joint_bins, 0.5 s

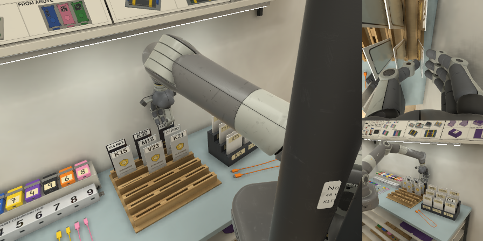R joints -55 64 -50 67 30 73 -45, 695 356 185, 11 6 -99, 87 47 13, 13, tips 0 -19 176, 30 16 178, 0 17 178, -30 17 178. Torso joints 821. Camera -204 263 735, 85 2 -53, -5 -99 -11

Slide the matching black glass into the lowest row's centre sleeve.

128 134 127 128 135 125 127 22 128 128 128 128 128 128 128 128 128 128 128 128 128
